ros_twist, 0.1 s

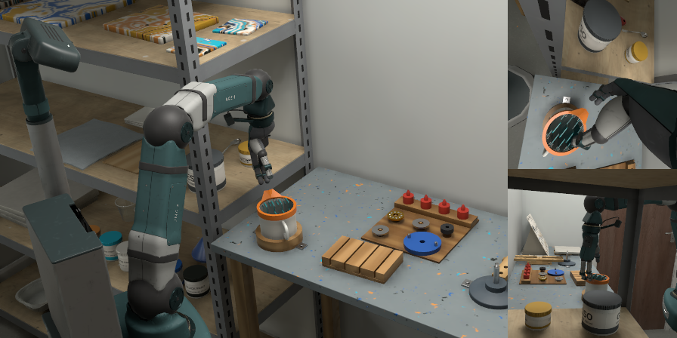R 455 243 149, -7 -56 -83, 20 81 -56, 77, tips 15 0 124, 24 92 126, 7 93 125. Base. Camera -291 -1327 1074, 37 81 -46, 88 -46 -10

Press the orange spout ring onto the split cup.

twist: {linear: {x: -0.011, y: -0.063, z: 0.013}, angular: {x: 0.44, y: -0.46, z: -1.00}}
gripper: {position: 0.077}
thumb: {thumb_x: 0.000, thumb_y: 0.000, thumb_z: 0.000}
index: {index_x: 0.000, index_y: 0.000, index_z: 0.000}
middle: {middle_x: 0.000, middle_y: 0.000, middle_z: 0.000}
cmd_vel: {linear: {x: 0.000, y: 0.000}, angular: {z: 0.00}}
